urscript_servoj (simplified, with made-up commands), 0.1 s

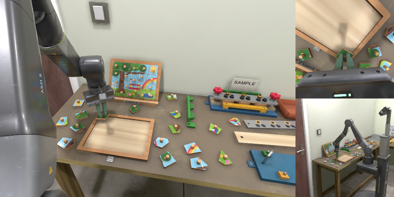R joints -18 45 94 0 41 158, 527 87 845, 0 0 -100, -65 76 0, 11. Torso joints 449. Base. Camera 27 -186 1331, 79 12 -60, 16 -99 2
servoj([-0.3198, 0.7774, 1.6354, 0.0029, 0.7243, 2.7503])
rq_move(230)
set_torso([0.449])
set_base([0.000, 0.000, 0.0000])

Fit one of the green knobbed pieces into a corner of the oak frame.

servoj([-0.3175, 0.7769, 1.6430, 0.0029, 0.7174, 2.7478])
rq_move(255)
